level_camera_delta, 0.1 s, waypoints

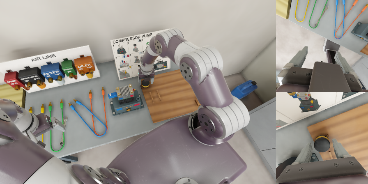R 56 852 541, 1 100 0, 99 -1 11, 68. L -338 584 132, 0 100 0, 85 0 52, 94. Base. Camera 906, 0 88 48, 100 0 0

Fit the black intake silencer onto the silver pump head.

R500507500499501501500 L499500500 B500500500
